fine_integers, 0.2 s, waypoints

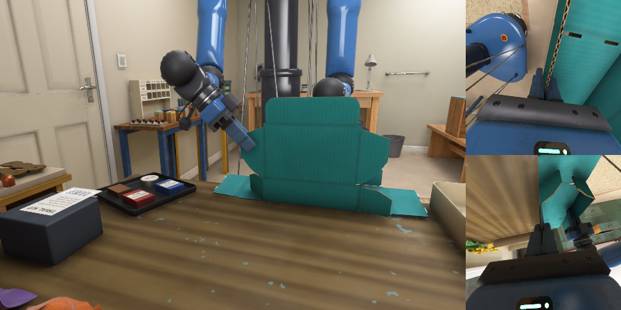R 510 -4 147, -15 65 -75, -99 -10 11, 6. L 364 164 28, 1 -1 -100, 100 -7 1, 7. Base. Camera 1119 135 288, -93 -27 -26, -27 96 -2
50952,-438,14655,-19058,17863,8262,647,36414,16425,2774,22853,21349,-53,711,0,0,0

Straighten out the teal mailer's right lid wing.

51211,-355,14604,-20532,16437,8585,0,36396,16463,2709,22948,21415,-67,47,-6,5,0
